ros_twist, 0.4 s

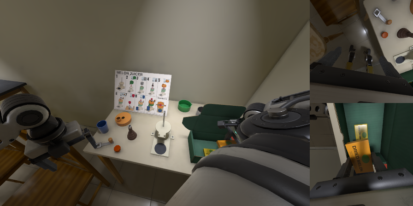R 85 -477 116, -3 -1 -100, 80 -60 -2, 55. L 398 63 215, 0 0 -100, 0 -100 0, 110. Base. Head -38 40. Camera 107 -52 579, 60 -47 -64, -61 -79 0

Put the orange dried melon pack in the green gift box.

right_twist: {linear: {x: 0.017, y: 0.014, z: -0.015}, angular: {x: -0.01, y: -0.02, z: -0.07}}
right_gripper: {position: 0.052}
left_twist: {linear: {x: 0.000, y: 0.000, z: 0.000}, angular: {x: 0.00, y: 0.00, z: 0.00}}
left_gripper: {position: 0.110}
cmd_vel: {linear: {x: 0.000, y: 0.000}, angular: {z: 0.000}}
head: {pan: 0.00, tilt: 0.00}
